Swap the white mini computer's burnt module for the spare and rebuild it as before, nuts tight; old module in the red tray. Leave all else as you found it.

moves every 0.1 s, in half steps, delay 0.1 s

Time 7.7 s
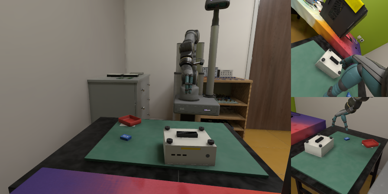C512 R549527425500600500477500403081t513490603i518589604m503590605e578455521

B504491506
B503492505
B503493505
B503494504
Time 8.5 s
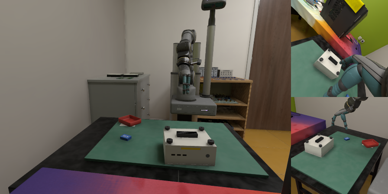C512 R546527423500600500479500402081t513490603i518589604m503590605e573455520

B501498501
hold
hold
hold
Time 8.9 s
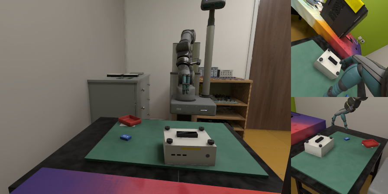C512 R545527423500600500479500402081t513490603i518589604m503590605e572455520

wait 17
Ri501500500m501500500
Ri502500500
Rm502500500
hold
hold
hold
hold
R503500488500498500500t500502501i500495501m500498500
R508500473500496500500t500507501i500490501m500492500
R521502447500486500500t500512501i500486501m500488500
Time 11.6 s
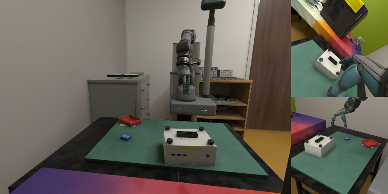C512 R546527423500600500480500402081t513490604i520586605m505588605e572455519

R531504422500478500500t500512501i500488500m500488500
R540512399500470500500i500489500m500488500
R543522389500466500500t500505499i500489500m500488500
R542538393500466498500t500503498i500490500m500488500
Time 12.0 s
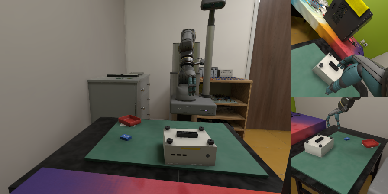C512 R550528411500600500490500400055t513504606i520570606m505573605e568457507

R537550408500468498500t500507499i500495500m500495500
R526554434500476498500t500510500i500497500m500495500
R516546461498484500500t500501500m500499500
R505532484498492500500t501513498i500492498m500491498
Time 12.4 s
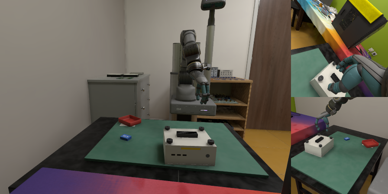C512 R556535398500600501507501400039t513512605i520562606m505564605e565461495

R502516494t500501500i500499500m500498500
Rt500504500
hold
Ri500502500
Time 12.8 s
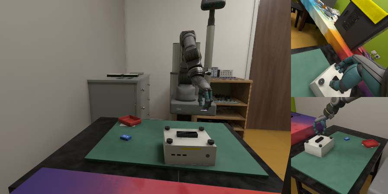C512 R557538396500600500509500400032t513516604i520561606m505561605e564462494

hold
R498500500
R498510500e500510500
R498526500e500526500
R500546500e498544498
R500560500e498556498
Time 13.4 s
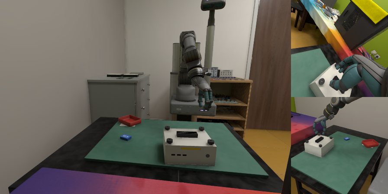C512 R556540396500600500509500400032t513517604i520562605m505561605e564464493

R500568500e498560498
R498564500e500560498
R498552500e500558502
R498532500e502542504
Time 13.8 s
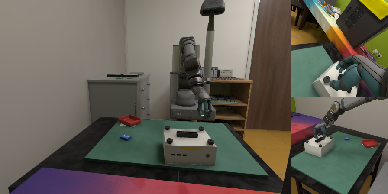C512 R557550396500600500509500400032t513517604i520562605m505561605e564474493

hold
hold
hold
hold
